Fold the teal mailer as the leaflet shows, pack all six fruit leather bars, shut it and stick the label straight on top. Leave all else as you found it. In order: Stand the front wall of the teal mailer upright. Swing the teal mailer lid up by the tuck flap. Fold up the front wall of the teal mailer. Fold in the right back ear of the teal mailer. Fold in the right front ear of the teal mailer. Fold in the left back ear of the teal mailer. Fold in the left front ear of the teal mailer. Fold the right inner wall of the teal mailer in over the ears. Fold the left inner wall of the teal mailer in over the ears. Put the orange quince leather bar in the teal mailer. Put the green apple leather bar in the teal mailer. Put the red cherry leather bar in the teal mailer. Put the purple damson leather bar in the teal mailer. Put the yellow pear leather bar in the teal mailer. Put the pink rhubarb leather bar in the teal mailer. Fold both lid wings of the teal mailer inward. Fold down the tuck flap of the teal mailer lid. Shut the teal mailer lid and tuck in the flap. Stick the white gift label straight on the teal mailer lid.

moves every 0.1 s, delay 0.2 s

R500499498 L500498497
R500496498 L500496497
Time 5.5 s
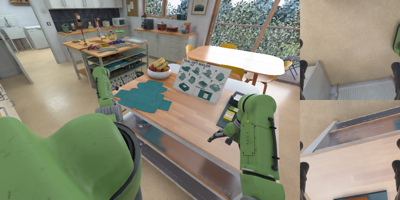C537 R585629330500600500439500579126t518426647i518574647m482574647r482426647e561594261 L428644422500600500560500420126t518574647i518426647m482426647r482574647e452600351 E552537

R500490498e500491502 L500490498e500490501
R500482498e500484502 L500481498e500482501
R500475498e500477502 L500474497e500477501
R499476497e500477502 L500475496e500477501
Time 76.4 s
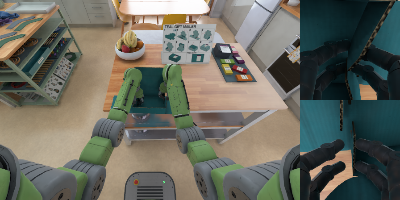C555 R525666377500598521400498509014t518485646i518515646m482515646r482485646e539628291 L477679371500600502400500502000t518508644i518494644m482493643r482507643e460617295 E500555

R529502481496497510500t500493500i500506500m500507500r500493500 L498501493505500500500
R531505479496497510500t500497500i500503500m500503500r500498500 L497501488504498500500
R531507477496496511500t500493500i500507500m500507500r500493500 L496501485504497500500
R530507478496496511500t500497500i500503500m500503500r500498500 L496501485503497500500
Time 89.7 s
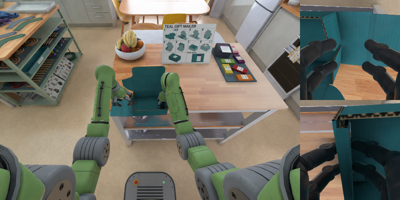C555 R523677365500600508400500499008t518485644i518509643m482510644r482486644e539631286 L458659357519598509402519500040t519528647i518472647m482472646r482528646e448616276 E500555

R498500501498500500500t500489501i500513502m500513502r500490501 L462517484498500486500t500505500i500495500m500495500r500505500
R498500501t500492502i500511502m500512502 L474523488499500489500
R498500501499500500500t500493502i500511502m500511502r500491502 L489528494500500494500
R499501500498500500500t500495501i500508502m500508501r500493502 L499523498
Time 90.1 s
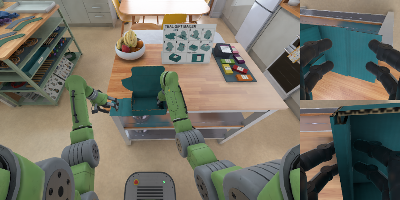C555 R523678365500600506400500499014t518482644i518512643m482513644r482484644e538630288 L442663350539592506408539501050t519533646i518467646m482467646r482533646e439617273 E500555

R499500500t500495500i500508501m500507500r500493501 L502511498
R499500500499500500500t500495500i500507500m500506500r500494500 L502502498500500501500
R499502500499500500500t500496500i500506500m500505500r500495500
R499505500498500500500t500496500i500505500m500504500r500496500
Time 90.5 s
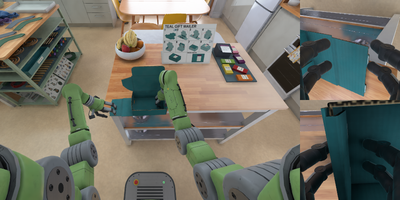C555 R522678366500600503400500499036t518473646i518525646m482526646r482474646e538629290 L437673348547588505412547501055t519536646i518465646m482465646r482535646e438621273 E500555

R499507500
R499507499499500500500
Ri500503501m500503501
Ri500505502m500504502
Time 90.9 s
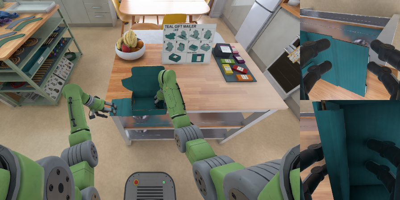C555 R521679367500600501400500499047t518467646i518530645m482531646r482468646e537628292 L437673348547588505412547501055t519536646i518465646m482465646r482535646e437621273 E500555

Rm500505502
Ri500506502m500506502
Ri500507502m500506502 L500507499500499500500
Ri500507502m500507502 L499520497500498500500
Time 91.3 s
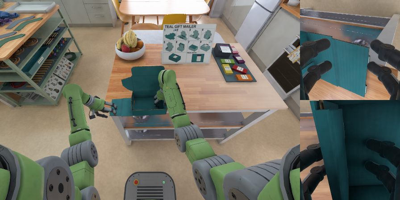C555 R520680367499600500400499499047t518467646i518530645m482530645r482467646e537628293 L437673348547588505412547501055t519536646i518465646m482465646r482535646e437621274 E500555

Ri500508503 L502524496500498500500
Ri500508503m500507502 L507518497500498500500
Ri500509503m500508502 L513510499
Rm500508502 L516503500
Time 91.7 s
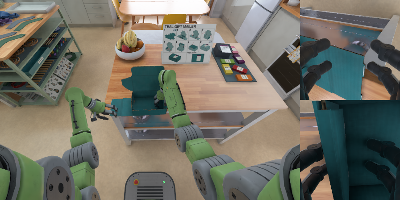C555 R520679367499600500400499499048t518467646i518530646m482531646r482467646e537628293 L437679348547588506412547499055t519536646i518465646m482464646r482535646e437624273 E500555

Ri500510502m500508502 L515491500500500502500
R500507498i500510502 L511478500500500504500e506496496
Ri500511502m500508502 L510469500500500505500e506494497
L513465501500500506500
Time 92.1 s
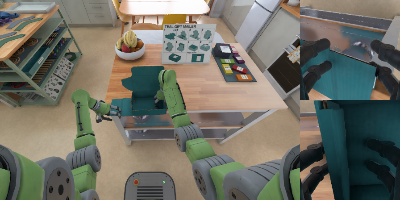C555 R520679367498600500400498499048t518467646i518531646m482532646r482467646e537628293 L443681347545589507411546498055t519536646i518465646m482464646r482535646e440625271 E500555

Ri500511502m500508502 L520463502499500507500r500498501
Ri500512502 L526462502499500507500
L531463502499500507500
Ri500512502 L535467502499500507500r500496500
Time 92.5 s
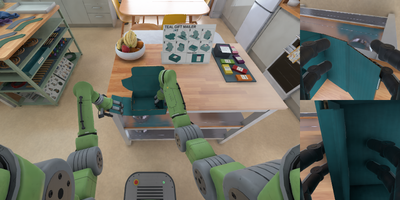C555 R521680368499600500400499499048t518467646i518531646m482532647r482467646e537628293 L448667348537593507407537497055t519536646i518465646m482464646r482538646e443621270 E500555

Ri500513502m500509501 L538472502499500507500r500495500
L540477502499500506500e513491507
L539483502499500504500r500495499e513495509
L534488502500501503500
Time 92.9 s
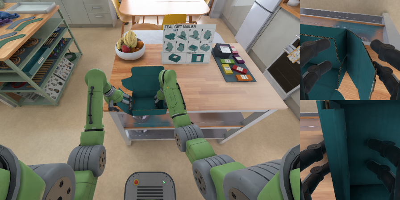C555 R520680368498600500400498498049t518467646i518532647m482533647r482467646e537628293 L462653348526596507404526496055t519536646i518465646m482464646r482538647e448614271 E500555

Rm500506501 L515495501500501501500r500496499
L488502499500500497500
Rm500505501 L463510498500500492500r500498500
Rm500504501 L447518497501501489500
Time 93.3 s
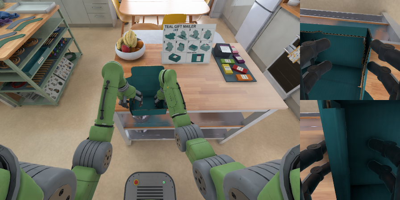C555 R520679368498600500400498498051t518467646i518534647m482535647r482467646e537628293 L475648349520598506402521497055t519536646i518465646m482464646r482535646e452612273 E500555

L440520501502500489500
Rm500503501 L439516507502500493500r500501500
Rm500503501 L440509513503500498500r500502500
Ri500511501m500503501 L440505517504499501500
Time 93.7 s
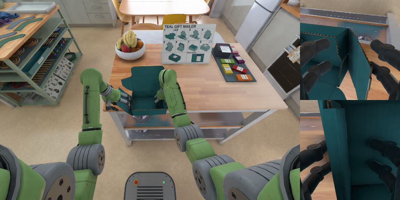C555 R521679368498600500400498499051t518467646i518534647m482535647r482467646e537628293 L456654349534594507406534497055t519536646i518465646m482464646r482533646e445616271 E500555

L443506517505498503500r500502500
Rm500502500 L450510515504499504500
Ri500510501 L465521511503499504500
L484536505502499504500
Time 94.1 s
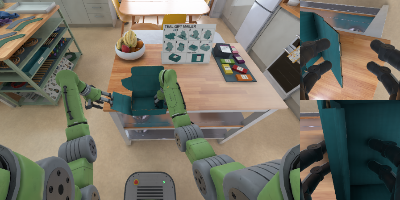C555 R520679367498600500400498498051t518467646i518533647m482535647r482467646e537628293 L434657354536593511407537498055t519536646i518465646m482464646r482535646e436616278 E500555

Rm500502501 L503536501501499502500
L516519501501500498500
Ri500510501 L523501501501500495500
Ri500509502 L528487501501500493500
